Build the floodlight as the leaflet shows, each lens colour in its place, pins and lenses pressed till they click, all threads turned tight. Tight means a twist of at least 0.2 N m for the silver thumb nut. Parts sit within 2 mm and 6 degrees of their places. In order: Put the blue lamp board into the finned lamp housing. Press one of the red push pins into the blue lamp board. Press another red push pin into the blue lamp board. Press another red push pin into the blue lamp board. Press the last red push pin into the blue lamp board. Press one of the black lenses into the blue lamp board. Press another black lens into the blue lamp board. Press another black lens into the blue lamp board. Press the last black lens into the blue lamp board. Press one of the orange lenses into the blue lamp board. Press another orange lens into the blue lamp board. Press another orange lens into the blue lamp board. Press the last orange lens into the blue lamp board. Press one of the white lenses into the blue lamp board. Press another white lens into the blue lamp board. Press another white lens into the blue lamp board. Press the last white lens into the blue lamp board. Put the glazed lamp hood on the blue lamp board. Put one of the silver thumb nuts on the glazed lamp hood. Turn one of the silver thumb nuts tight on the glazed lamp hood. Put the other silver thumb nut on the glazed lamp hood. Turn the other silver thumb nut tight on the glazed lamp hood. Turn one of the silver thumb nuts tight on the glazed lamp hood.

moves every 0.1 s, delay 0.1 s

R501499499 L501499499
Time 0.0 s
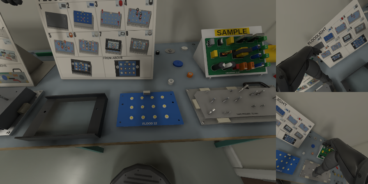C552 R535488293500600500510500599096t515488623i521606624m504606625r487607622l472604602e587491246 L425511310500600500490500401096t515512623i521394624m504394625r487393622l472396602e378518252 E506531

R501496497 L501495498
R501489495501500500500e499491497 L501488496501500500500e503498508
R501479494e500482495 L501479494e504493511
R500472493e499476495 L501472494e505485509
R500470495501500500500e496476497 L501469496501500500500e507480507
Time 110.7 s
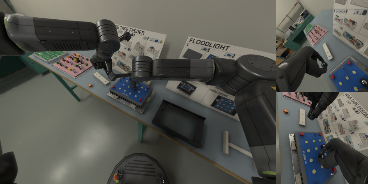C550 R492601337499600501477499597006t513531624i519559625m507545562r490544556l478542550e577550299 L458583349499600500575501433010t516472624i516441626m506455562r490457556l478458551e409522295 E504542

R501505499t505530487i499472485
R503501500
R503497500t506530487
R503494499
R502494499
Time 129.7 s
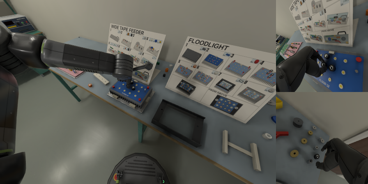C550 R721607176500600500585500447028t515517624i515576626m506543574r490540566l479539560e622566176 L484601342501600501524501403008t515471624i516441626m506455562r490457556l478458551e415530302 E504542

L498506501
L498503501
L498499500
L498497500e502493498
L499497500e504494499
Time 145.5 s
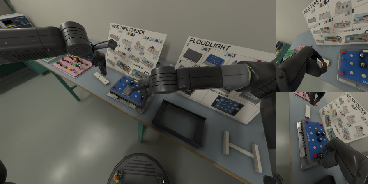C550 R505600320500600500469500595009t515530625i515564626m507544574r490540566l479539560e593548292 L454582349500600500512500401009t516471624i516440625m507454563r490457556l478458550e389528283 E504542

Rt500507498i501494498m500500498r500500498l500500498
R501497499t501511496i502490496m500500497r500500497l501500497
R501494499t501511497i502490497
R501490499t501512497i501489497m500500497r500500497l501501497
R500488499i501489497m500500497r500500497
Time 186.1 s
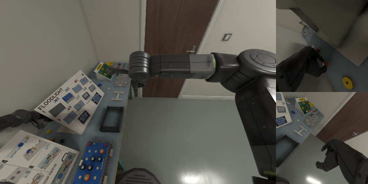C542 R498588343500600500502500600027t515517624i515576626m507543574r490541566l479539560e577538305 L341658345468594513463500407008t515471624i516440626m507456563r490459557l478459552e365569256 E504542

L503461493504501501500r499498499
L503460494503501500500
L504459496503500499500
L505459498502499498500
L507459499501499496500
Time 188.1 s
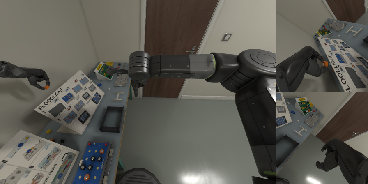C542 R498588343500600500502500600027t515517624i515576626m507543574r490541566l479539560e577538305 L371586353488599509482506402009t515471624i516440626m507455563r490457556l478459551e364560251 E504542

R509499499 L560500497500503502500
R523500500500501500500 L560502497500504502500e503503517
R537502502500502500500 L560503498499504502500e504504521
R545502503500502500500 L559503497499504501500t503488497e506503523
R549503502500502500500 L559505497499505501500
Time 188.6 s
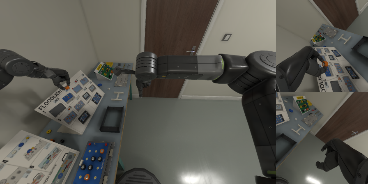C542 R506589344500600500503500600027t515517624i515576626m507543574r490541566l479539560e584539303 L401587353485598509476505403009t515471624i516440626m507455563r490457556l478459551e366562259 E504542

R549501502500502500500 L558505497500505501500
R548502502500502500500 L557507497500504502500
R548502502500502500500 L557506496500504502500t500488497i502512496
R548502502500502500500 L558506497500504501500
R549502502500502500500 L559505497500505501500
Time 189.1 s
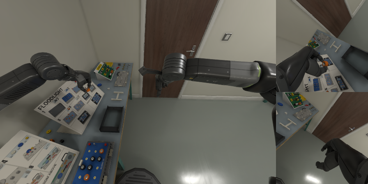C542 R529590345500600500507500600027t515517624i515576626m507543574r490541566l479539560e603542293 L429590351483598510469504405009t517471625i516440626m507455563r490457556l478459551e372565275 E504542

R549502502500502500500 L559505497500505502500e529504541
R549503502500502500500 L558505496500505502500
R549502501500502500500 L559506496500504502500
R548502502500502500500 L558506496500504501500
R543501502501502500500 L558506497500504501500
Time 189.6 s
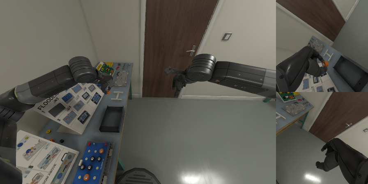C542 R554592347500600500510500599027t515517624i515576626m507543574r490541566l479539560e619547279 L459593350481598511461503408009t516471624i516440626m507455563r490457556l478459551e387568296 E504542

R535501501501502500500 L557505497500504501500
R522500500 L556506497500505502500e548499529
R510500500 L556506496500505502500e548499525
L554505497500504501500e548500521
L553506497500504501500e550499518
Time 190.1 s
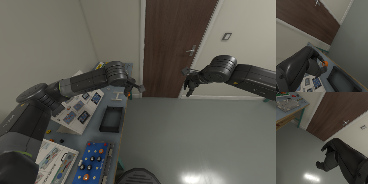C542 R569593348499600501513500599027t515517624i515576626m507543574r490541566l479539560e625550270 L488597349479597512454501411009t516471624i516440626m507455563r490457556l478459551e410569312 E504542

L546505497501504501500
L537503497
L523501498500502500500
L508500499500501500500
L500499499
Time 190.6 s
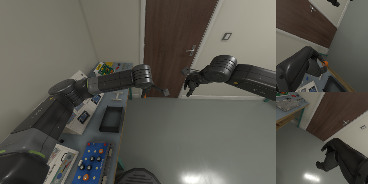C542 R569593347499600501513500599027t515517624i515576626m507543574r490541566l479539560e625550270 L509599348478597513449500414009t516471624i516440626m507455563r490457556l478459551e430569318 E504542

hold
hold
hold
hold
L498500499
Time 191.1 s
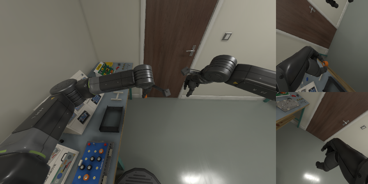C542 R569593348500600501513499599027t515517624i515576626m507543574r490541566l479539560e625550270 L510599348478597513449500414009t516471624i516440626m507455563r490457556l478459551e430569318 E504542

R498498499
R497498499 L497500499t499488497
hold
hold
hold
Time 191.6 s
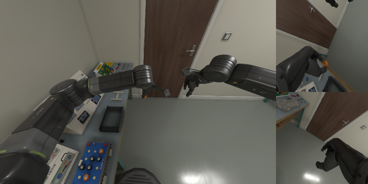C542 R569592348499600501513500599027t515517624i515576626m507543574r490541566l479539560e625550270 L510600348478597513449500414009t515471624i516440626m507455563r490457556l478459551e430569318 E504542

B498501503
B493503512
B485506525
B475509539
R496497496500500499500 B467513552
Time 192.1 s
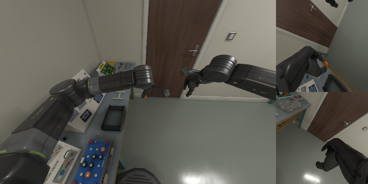C542 R568593347499600500513500599027t515517624i515576626m507543574r490541566l479539560e624550268 L509600347477597513449500414009t515471624i516440626m507455563r490457556l478459551e429569316 E504542

R497497496 Lt502488497 B460515563
B456516570
B453516574
B452517576
B452516575
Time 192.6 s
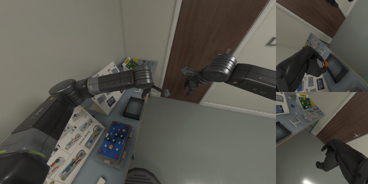C542 R569592347500600500513500599027t515517624i515576626m507543574r490541566l479539560e626549270 L510600347478597514449500414009t515471624i516440626m507455563r490457556l478459551e431569317 E504542

B454516573
B459515566
B465513556
B471510545
B480507531
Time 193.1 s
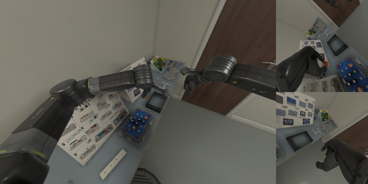C542 R569592348500600500513500599027t515517624i515576626m507543574r490541566l479539560e626550271 L510600348478597514449501414009t515471624i516440626m507455563r490457556l478459551e431569318 E504542

B490504517
hold
hold
hold
hold
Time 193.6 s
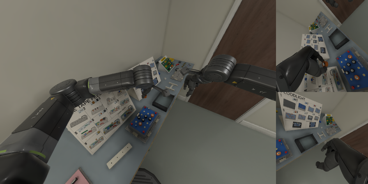C542 R569592348500600500513500599027t515517624i515576626m507543574r490541566l479539560e625550271 L510600348478597514449500414009t515471624i516440626m507455563r490457556l478459551e430569318 E504542

hold
hold
hold
hold
hold
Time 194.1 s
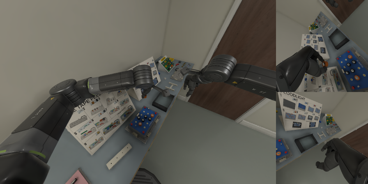C542 R569592348500600500513500599027t515517624i515576626m507543574r490541566l479539560e625550270 L510600348478597514449500414009t515471624i516440626m507455563r490457556l478459551e430569318 E504542

hold
L498508499500495500500
L497518500501490501500
L496528501501485502500
L497532502501482502500t502488497
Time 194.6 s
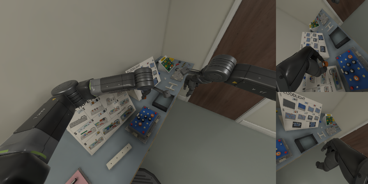C542 R569592348500600500513500599027t515517624i515576626m507543574r490541566l479539560e625550270 L509603348476596512455500411009t515471624i516440626m507455563r490457556l478459551e431571318 E504542

L497535502500481502500
L496536502500480503500
L495536502500480503500
L496535501501481502500e518515497
L496536501501482502500
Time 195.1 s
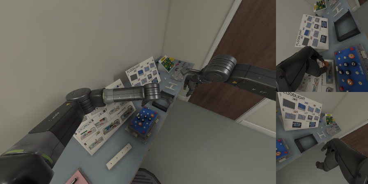C542 R569593348500600500513500599027t515517624i515576626m507543574r490541566l479539560e625550270 L507621349469595503487499401009t516471625i516440626m507455563r490457556l478459551e440581316 E504542

L496537502500483502500
L496537502500487502500
L498534501500492501500
L498530499500496500500
L499525499500498500500
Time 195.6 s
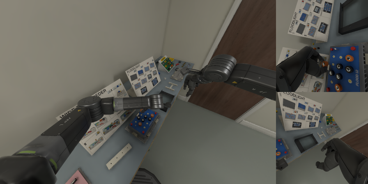C542 R568592348500600500513500599027t515517624i515576626m507543574r490541566l479539560e624549270 L506640350466594495513499401009t516471625i516440626m507455563r490457556l478459551e447590313 E504542

L498514499
L499505499
hold
hold
hold
L499502499
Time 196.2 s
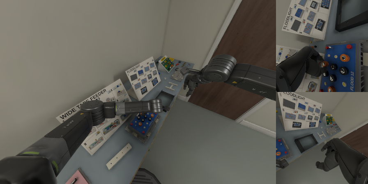C542 R568592348500600500513500599027t515517624i515576626m507543574r490541566l479539560e625549270 L506648350466594494515499401009t516471625i516440626m507455563r490457556l478459551e448593312 E504542

L498505499
L498506498
L499504499
L499502499
hold
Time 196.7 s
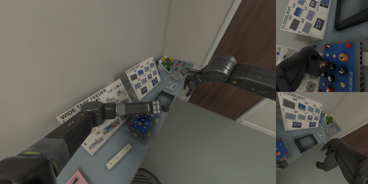C542 R568592348500600500513500599027t515517624i515576626m507543574r490541566l479539560e625550270 L506650350466594494515499401009t516471625i516440626m507455563r490457556l478459551e448595311 E504542

L499500499
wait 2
Lt501494499i501506498
L499500499t500501500i500501500
Li500499500
Lt500501500i500498500
Lt500502500i500498500
Lt500503500i499497500
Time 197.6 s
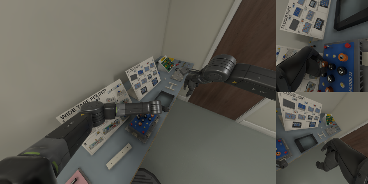C542 R568592348500600500513500599027t515517624i515576626m507543574r490541566l479539560e624550270 L506650350466594494514499401012t516473625i516438626m507455563r490457556l478459551e448595311 E504542

Lt500506500i499492500m500501504r500502504l500500502
Lt500503500i500493500r500501504l500501503
Lt500500499i500496499m500501508r500502507l501502506
Lt500498499m499501507
Lt499498500m499500506r500500503l500500503
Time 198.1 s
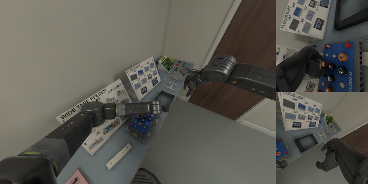C542 R568592348500600500513500599027t515517624i515576626m507543574r490541566l479539560e624549270 L506650350466594494514499401018t516477624i516431626m507456569r490459562l478460556e448595311 E504542

L499498499m500500502r500500502l500500502
L499495499500500499500m500500502r500500502
L499491499501500497500
L498489499501500494500r500500502l501500501e489495503
L497490499502500490500
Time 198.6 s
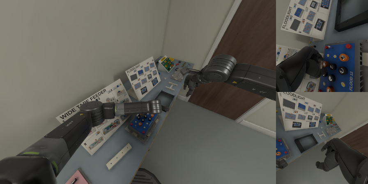C542 R568592348500600500513500599027t515517624i515576626m507543574r490541566l479539560e624549270 L506648350469595495514499401017t515476624i516431625m506457574r490459565l478461558e447594312 E504542

L498493498502500490500
L498496498501500494500
hold
hold
hold
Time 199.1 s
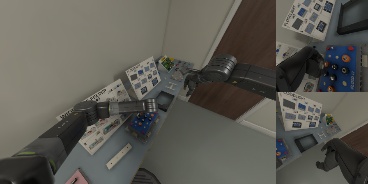C542 R569592348500600500513500599027t515517624i515576626m507543574r490541566l479539560e625549270 L506646350479598497514500401017t515476625i516431625m506457574r490459566l479461559e441594312 E504542

hold
L498498499501500494500t500497500i499502500
L498497499502500489500t500495500i499504500
L497498499502500488500t500495500i500504500
L498498498502500491500t500495500i500505500
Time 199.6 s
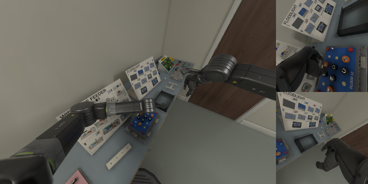C542 R568592348500600500513500599027t515517624i515576626m507543574r490541566l479539560e624549270 L506646350488599498514500401012t515472625i515433625m506457574r490459566l479461559e437595311 E504542

L498500498501500495500t500495500i500505500
L499502499t500495500i500505500
L499503500t500495500i501505500
L499504500t500495500i501505500
L499505499t500499500i500502500
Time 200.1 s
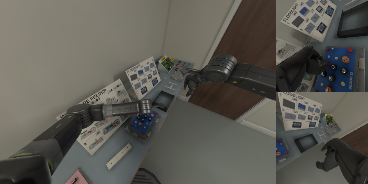C542 R569592348500600500513500599027t515517624i515576626m507543574r490541566l479539560e625549270 L506647350495600499514500401002t515465625i516440626m506457574r490459566l479461559e434597310 E504542

L499507499t500495498i500505498m500500499r500500499
L499508499t501490497i501510497m500500497r500500497l500500498
L499510499t502488496i502511496
L498510499m500500497r500500497l501500497
Lm500500497r500500497
